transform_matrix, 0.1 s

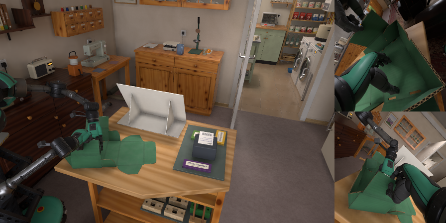R 523 -74 121, 13 44 -89, 17 87 46, 0, tips 17 38 102, 19 60 105, 7 44 67, -10 40 59, -21 39 53. L 541 32 16, 10 -2 -99, -8 100 -3, 84, tips 12 5 123, 22 -92 125, 4 -94 125, -13 -95 122, -27 -94 107. Base. Camera 801 -950 791, 11 86 -49, 99 -11 3
right matrix: -0.975 0.174 0.134 0.523 0.217 0.870 0.442 -0.074 -0.040 0.460 -0.887 0.121; gripper: 0.000; thumb: 0.017 0.038 0.102; index: 0.019 0.060 0.105; middle: 0.007 0.044 0.067; ring: -0.010 0.040 0.059; little: -0.021 0.039 0.053
left matrix: -0.992 -0.081 0.100 0.541 -0.083 0.996 -0.017 0.032 -0.098 -0.025 -0.995 0.016; gripper: 0.084; thumb: 0.012 0.005 0.123; index: 0.022 -0.092 0.125; middle: 0.004 -0.094 0.125; ring: -0.013 -0.095 0.122; little: -0.027 -0.094 0.107
base: 0.000 0.000 0.000

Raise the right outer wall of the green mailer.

right matrix: -0.976 0.181 0.120 0.527 0.214 0.899 0.382 -0.060 -0.038 0.399 -0.916 0.104; thumb: 0.018 0.037 0.105; index: 0.020 0.056 0.104; middle: 0.007 0.044 0.064; ring: -0.010 0.041 0.056; little: -0.021 0.040 0.052
left matrix: -0.992 -0.090 0.090 0.543 -0.091 0.996 -0.010 0.034 -0.089 -0.018 -0.996 -0.006; gripper: 0.080; thumb: 0.015 0.001 0.124; index: 0.021 -0.093 0.125; little: -0.028 -0.096 0.107
